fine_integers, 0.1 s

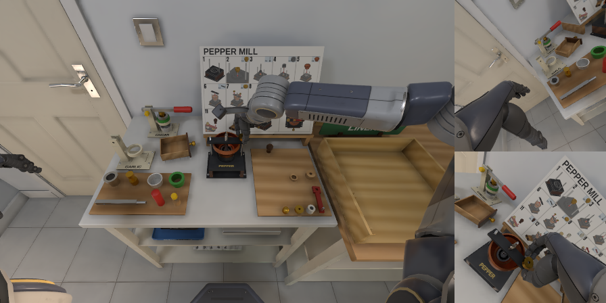R 549 -47 155, -1 0 -100, 98 21 -1, 27, tips 14 25 124, 23 67 126, 6 67 125, -10 42 59, -21 40 54. L 328 479 197, 0 0 -100, -100 0 0, 96, tips 15 12 123, 21 -106 124, 4 -106 125, -13 -107 122, -28 -104 102. Base. Head 0 49. Camera 111 1 579, 66 0 -75, 0 -100 0
54871,-4658,15517,-19667,-24427,117,2720,1404,2471,12450,2347,6692,12556,589,6689,12522,-988,4178,5853,-2144,3970,5364,32788,47897,19662,22196,-22176,7,9600,1503,1205,12306,2109,-10569,12422,400,-10623,12529,-1253,-10689,12155,-2813,-10438,10222,0,0,0,21,8497

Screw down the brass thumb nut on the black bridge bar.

54974,-4673,15559,-15104,-27431,43,2664,1443,2580,12450,2341,6658,12559,586,6667,12520,-988,4078,6453,-2172,3949,5591,32807,47904,19670,22207,-22189,-1,9600,1503,1205,12306,2109,-10569,12422,400,-10623,12529,-1253,-10689,12155,-2813,-10438,10222,-5,0,0,47,8494
